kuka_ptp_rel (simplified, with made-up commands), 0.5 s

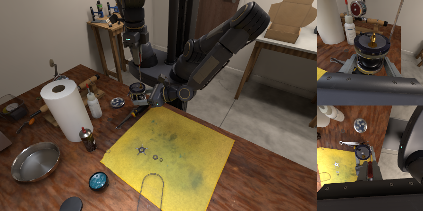R joints -47 35 4 74 -15 86 -51, 385 88 243, 0 0 -100, -97 -25 0, 11. L joints 42 34 27 125 65 41 27, 413 99 72, 31 -89 -34, -95 -32 -1, 69. Torso joints 529. Base. Camera 863 514 594, -60 -41 -69, -56 83 0

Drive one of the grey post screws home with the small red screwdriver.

R: PTP_REL {A1 -9.79, A2 0.37, A3 -15.06, A4 0.41, A5 7.45, A6 -1.07, A7 59.54}
R: GRIP(0.0)
L: PTP_REL {A1 -0.03, A2 -0.10, A3 0.01, A4 0.00, A5 -0.01, A6 0.03, A7 0.11}
L: GRIP(59.4)
